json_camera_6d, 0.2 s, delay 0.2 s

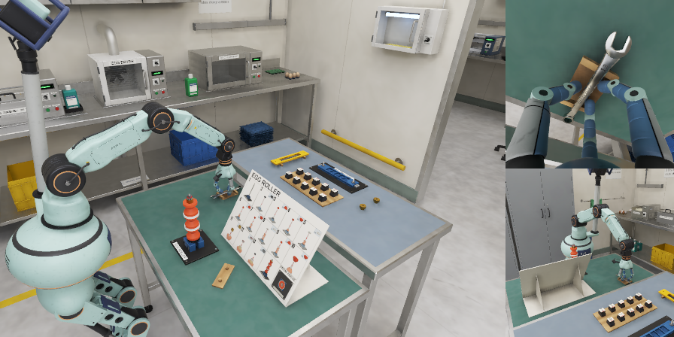R -128 107 1630, 0 87 49, -58 -40 71, 29, tips 0 -23 147, 19 11 147, -19 11 146. Base. Camera 902, 1 -88 -48
{"arm": {"position": [-0.128, 0.107, 1.630], "rotation": [-0.813, 0.283, -0.509, -0.582, -0.400, 0.708], "gripper": 0.029, "thumb": [0.000, -0.023, 0.147], "index": [0.019, 0.011, 0.147], "middle": [-0.019, 0.011, 0.146]}, "base": [0.000, 0.000, 0.000]}

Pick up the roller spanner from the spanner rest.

{"arm": {"position": [-0.129, 0.110, 1.631], "rotation": [-0.808, 0.285, -0.516, -0.589, -0.390, 0.708], "gripper": 0.018, "thumb": [0.000, -0.017, 0.147], "index": [0.014, 0.008, 0.147], "middle": [-0.015, 0.009, 0.146]}, "base": [0.000, 0.000, 0.000]}
